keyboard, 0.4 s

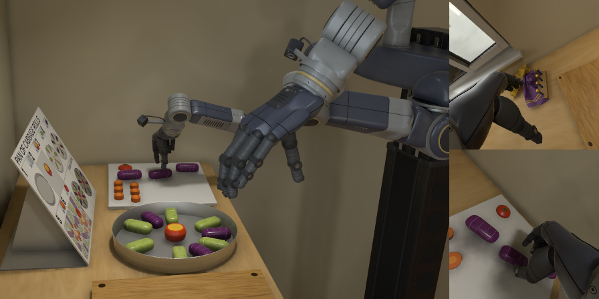R -170 612 1636, 0 100 0, -43 0 91, 25, tips 14 19 124, 15 75 126, 6 43 74, -10 40 66, -22 39 59. L 69 288 725, 0 100 0, 91 0 42, 96, tips 15 12 123, 21 -106 124, 4 -106 125, -13 -107 122, -28 -104 102. Base. Camera 675, 2 32 95, 100 -5 0

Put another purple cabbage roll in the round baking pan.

R> d1 f25 s2 e2
